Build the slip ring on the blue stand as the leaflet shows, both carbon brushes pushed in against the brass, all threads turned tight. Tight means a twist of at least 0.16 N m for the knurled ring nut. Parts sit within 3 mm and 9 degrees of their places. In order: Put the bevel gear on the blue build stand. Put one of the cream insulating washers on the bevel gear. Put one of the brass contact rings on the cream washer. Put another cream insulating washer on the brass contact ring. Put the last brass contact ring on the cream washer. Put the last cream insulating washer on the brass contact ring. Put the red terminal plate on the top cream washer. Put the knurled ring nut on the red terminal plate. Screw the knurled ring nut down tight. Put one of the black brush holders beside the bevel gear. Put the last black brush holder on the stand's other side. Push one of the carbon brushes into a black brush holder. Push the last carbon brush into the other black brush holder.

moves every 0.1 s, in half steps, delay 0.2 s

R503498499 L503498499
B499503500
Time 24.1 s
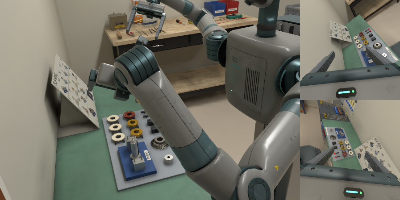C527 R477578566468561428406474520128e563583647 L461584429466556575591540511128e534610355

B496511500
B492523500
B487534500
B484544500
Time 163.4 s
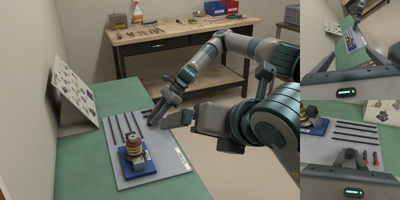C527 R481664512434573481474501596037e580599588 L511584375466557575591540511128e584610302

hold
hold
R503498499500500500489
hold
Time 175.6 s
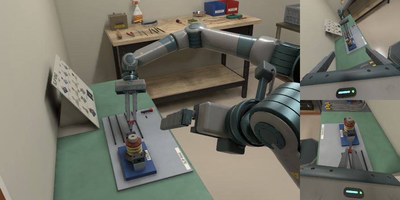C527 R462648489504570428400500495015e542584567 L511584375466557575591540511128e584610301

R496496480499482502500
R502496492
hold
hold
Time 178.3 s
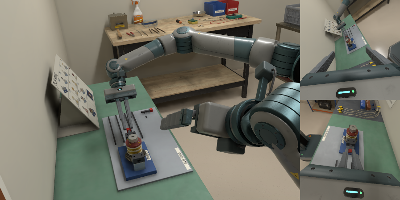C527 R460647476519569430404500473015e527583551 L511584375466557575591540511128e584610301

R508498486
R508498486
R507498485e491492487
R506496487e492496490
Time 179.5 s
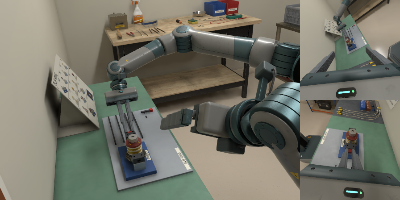C527 R462647470519569430404500473015e526582550 L511584375466557575591540511128e584610301

hold
R503496497
hold
hold
R504496495500500500510
R503496497500500500507
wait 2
R503498499
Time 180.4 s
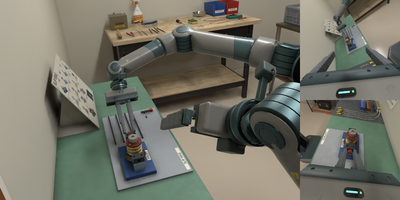C527 R462647470519569430404500473023e526581550 L511584375466557575591540511128e584610301

hold
hold
R503490499 L505484494494496499500
R505482504500502500500 L507470484483490499500
R510482522500514500500 L511454466465482495500
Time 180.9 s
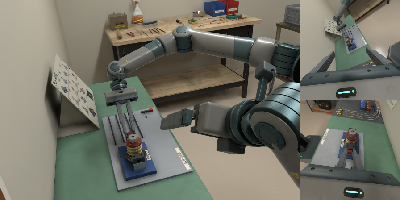C527 R462647470519569430404500473022e526582550 L511584375466557575591539511128e584610301

R517488545500530500500 L516450450451474493500
R527494576500550500500 L522460437447470491500
R535496602500566500500 L525478435451470493500e530382472
R540496615500576500500 L526492433465476495500e549408461
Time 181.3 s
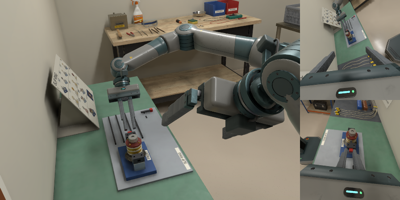C527 R463646474512569429401500483022e530581555 L512578370461571559591539513128e583598300

R542496620500580500503 L526498433477482496500e558434456
R541496622500580500500 L525498435494490499500e554474459
R539496626500580500503 L524498443508496502500
R540496628500580500500 L523496449525502507500
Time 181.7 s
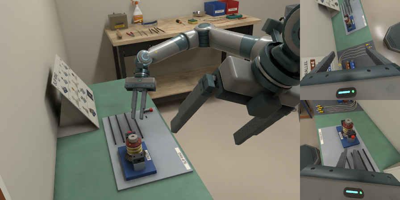C527 R469645493482569430403500525025e554587576 L516576359457582538590540517128e590581294

R543496632500582500500 L525494454538508509500
R544496635500582500500 L525490459549514514500
R543500636500582500500 L523488464551516513500
R542512634500578500500 L516490474543514511500
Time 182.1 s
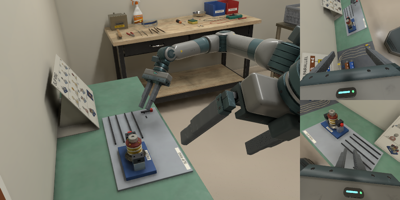C527 R476645515453569446425500566026e581600589 L519575351455574550589540522128e598585287

R542530625500574500503 L511492485530510507500
R534546599500558500500e577526504 L505494494515506505500
R526552569500542500500e550522501
R516544538e525518498
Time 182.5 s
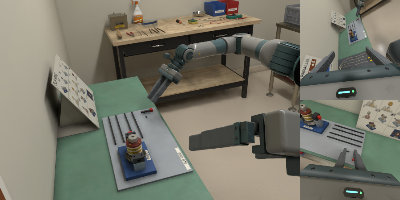C527 R484649538433569474463500593029e606607592 L522574347456557569589539524128e605598283

R508528517
R504514506500504500500
hold
hold
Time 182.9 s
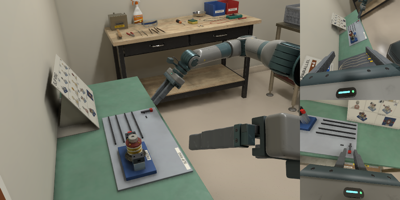C527 R485656543431569480473500596029e609610592 L522574347456557570589540524128e606599283

hold
hold
hold
L504498500
L507498499
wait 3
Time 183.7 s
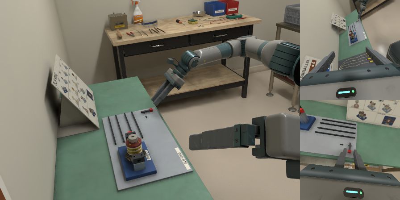C527 R485656543431569481473500596029e609610592 L522574347456557570589540524128e606599283

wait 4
R499508497
R494522495
R488536492
R486544492
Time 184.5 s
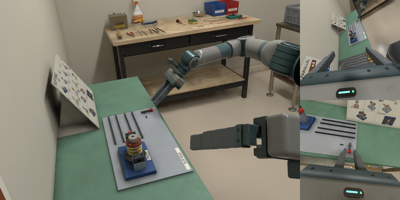C527 R485656543431569481473500596029e609610592 L522574347456557570589540524128e606599283

R490536493
R493524497
R498510499
hold
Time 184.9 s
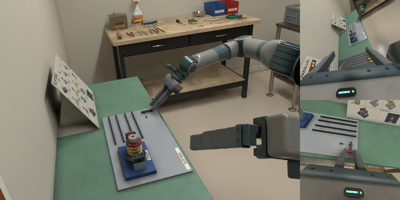C527 R483663542431569481473500596029e606610592 L522574347456557570589540524128e606599283

hold
R503498499500500500489 L503498499
hold
hold
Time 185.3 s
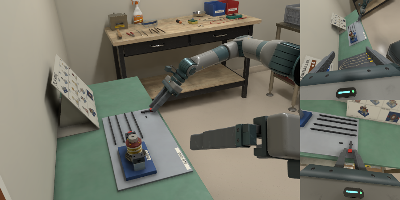C527 R482665542431569481473500596029e606610592 L522574347456557570589540524128e606599283

hold
R503496499500500500490
hold
hold
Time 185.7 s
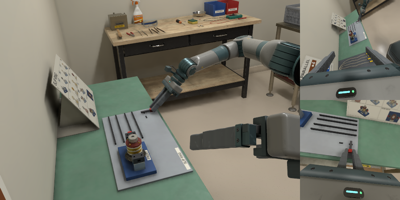C527 R482665542431569481473500596015e606610592 L522574347456557570589540524128e606599283

hold
R501482487502504501500
R500464471500510500500
R496436437500522500500e445500495
R493414404500534500500e399484489
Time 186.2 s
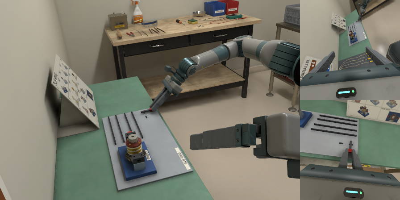C527 R482664541430569481474500597014e605610592 L522574347456557570589540524128e606599283

R492400384502544501500e352458478
R490396377502548501500
R492398378501548503500
R495402381499546502500
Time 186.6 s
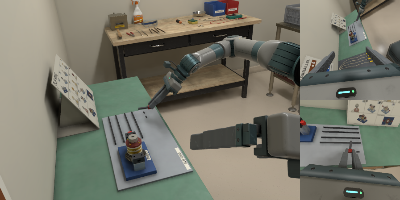C527 R480649523428570497496500600014e584605589 L522574347456557570589540524128e606599283

R497416382499546502500e294366393
R497434382500544500500e301376363
R498458378500544500500e312388339
R496476375500546500500e325404319
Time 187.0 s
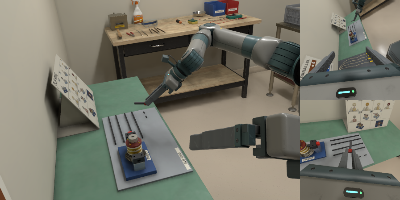C527 R479635507429569514519500598014e560588580 L522574347456557570589540524128e606599283

R496486375500548500500e345420301
R498494369500550500500e363440285
R499496363500550500500e386448278
R501498358500550500500e413436267
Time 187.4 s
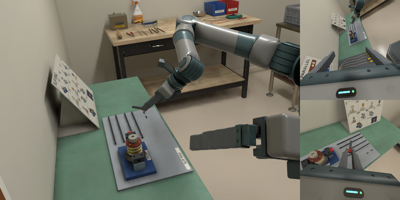C527 R477631484437569534547500588014e524569544 L522574347456557570589540524128e606599283

R502498356499550502500e443422265
R502498356499552502500e469418264
R501496358499552502500e486444271
R502498356499552502500e502464279
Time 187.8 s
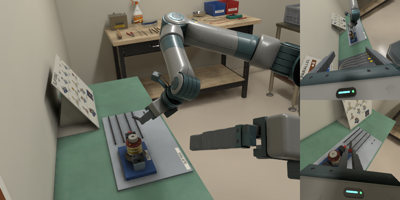C527 R477632460449569552571499571014e512557506 L522574347456557570589540524128e606599283

R500502355499552502500e510496291
R501520358499550502500e514532302
R502542365499548502500e521554310
R503568387499538502500e522570336
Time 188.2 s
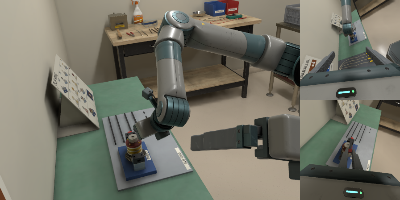C527 R476632439465568564587499549014e512553479 L522574347456557570589540524128e606599283

R502582415498528504500e519578368
R501582450497518503500
R499572478497508501500
R500552496
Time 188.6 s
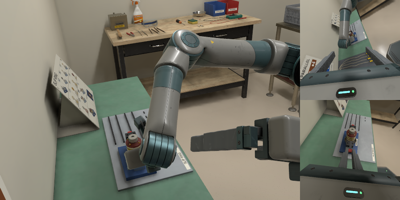C527 R477644420480568570596500527014e515565447 L522574346456557570589540524128e606598283

R499532502
hold
hold
hold
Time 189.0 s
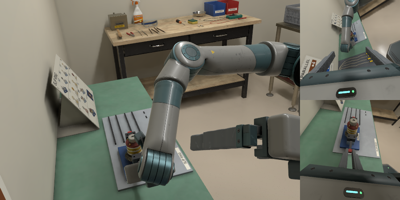C527 R476651419481569570596500526014e515570445 L522574347456557570589540524128e606598283

hold
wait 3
R501500507
hold
hold
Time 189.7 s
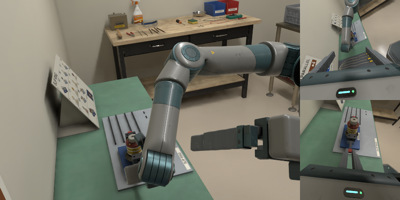C527 R476652419481569570596500527014e515570445 L522574347456557570589540524128e606599283

R500498504
hold
hold
hold
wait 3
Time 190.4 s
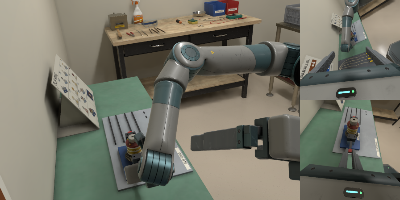C527 R476652419481569570596500526014e515570446 L522574347456557570589540524128e606599283

R502496505500502500500
R500494509
R499494513
R498496514
R497498516
R499498517
R499498517
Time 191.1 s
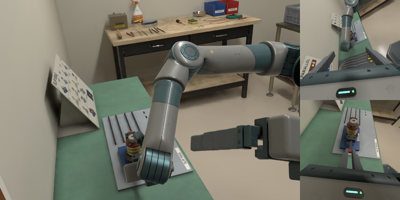C527 R476651420481569570597500526014e515570447 L522574347456557570589540524128e606599283

R499498517
R497498516
R497498516
R497498516
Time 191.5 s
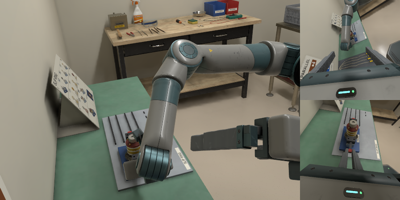C527 R475651423481569570597500526014e514569449 L522574347456557570589540524128e606599283

R497498516
R499498517
R500500515
R500500515
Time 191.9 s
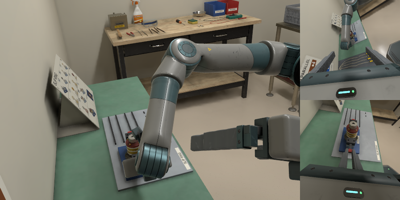C527 R475651425481569570597500526014e513568451 L522574347456557570589540524128e606599283

R498498514
R497498516
R497498516
R497498516
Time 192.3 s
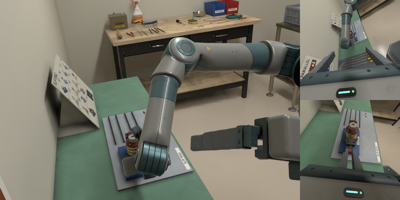C527 R474651427481569570597500526014e513568453 L522574347456557570589540524128e606599283

R497498516
R499498517
R499498517
R499498517
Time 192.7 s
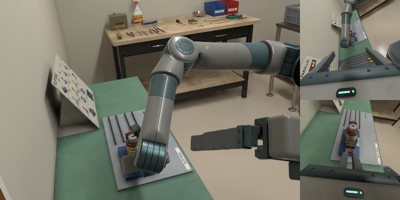C527 R473651430481569570597500526014e512568455 L522574347456557570589540524128e606599283

R499498513
hold
hold
hold
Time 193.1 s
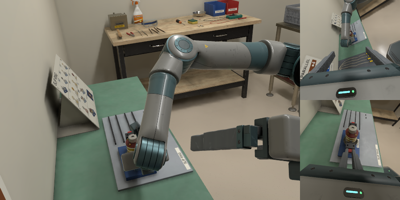C527 R473651431481569570597500526014e512567457 L522574347456557570589540524128e606599283

R502500505500500500510
R502500505500500500507
hold
R501498503
hold
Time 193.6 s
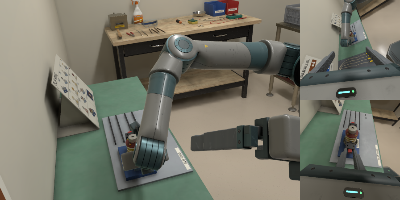C527 R473651432481569570597500526024e512567457 L522574347456557570589540524128e606599283

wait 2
R502482496499494502500
R504462486499484502505
R508432468497466501500
R514410449498448499518
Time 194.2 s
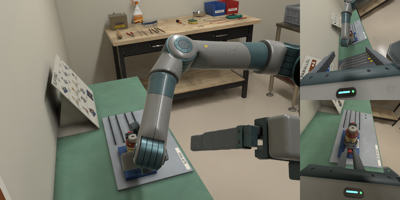C527 R473651432481569570596500526021e512567457 L522574347456557570589540524128e606599283

R517394433496432498500
R521392426499426497505
R519402430499430497500
R518420436499438497500
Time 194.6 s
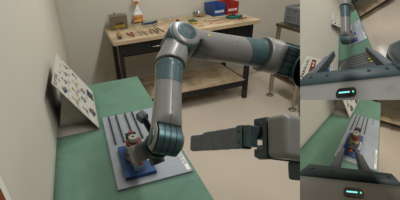C527 R474638424464569562587501550045e515555458 L522574347456557570589540524128e606599283

R513448453498454499500
R507472470498470499500
R504488486
hold
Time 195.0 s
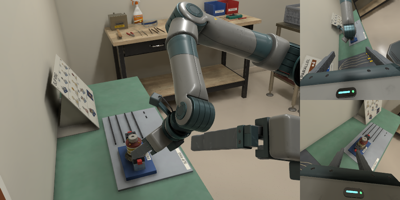C527 R477624413445570545563500578050e519544462 L523574347456557570589540524128e606599283

hold
hold
hold
hold
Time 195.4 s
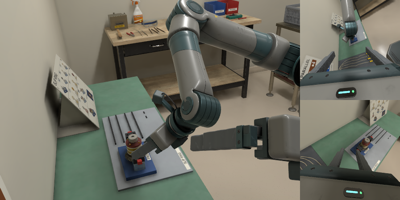C527 R477623411442571541558500582050e519542462 L522574347456557570589540524128e606599283

hold
hold
hold
hold
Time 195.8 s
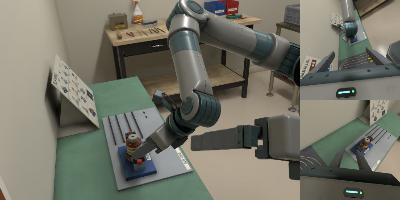C527 R477623411442571541558500582050e519542462 L522574347456557570589540524128e606599283

hold
hold
hold
hold
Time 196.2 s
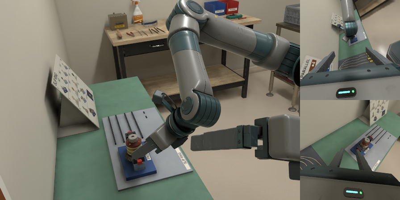C527 R477623411442571541558500581050e519542462 L522574347456557570589540524128e606599283

done
